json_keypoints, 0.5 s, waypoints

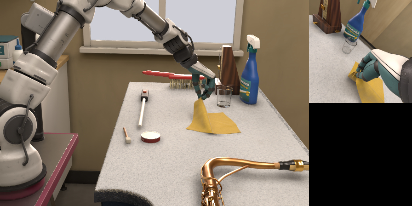R 810 364 977, 0 0 -100, 98 21 0, 0, tips 15 41 124, 23 53 124, 6 51 125, -10 44 56. Camera 663 -1021 1416, -2 95 -32, 100 3 2
{"arm": {"points": [810.2, 363.6, 1097.3, 800.1, 361.5, 977.3, 819.7, 365.7, 977.3], "thumb": [15.4, 40.7, 124.2], "index": [23.1, 53.4, 123.7], "middle": [5.7, 50.5, 125.1], "ring": [-9.8, 43.5, 55.6]}}

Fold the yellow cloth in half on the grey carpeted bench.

{"arm": {"points": [840.4, 371.2, 1074.9, 830.8, 369.2, 954.9, 850.4, 373.5, 954.9], "thumb": [16.5, 55.1, 119.0], "index": [22.7, 51.6, 123.4], "middle": [6.1, 44.6, 122.1], "ring": [-9.8, 42.9, 55.9]}}
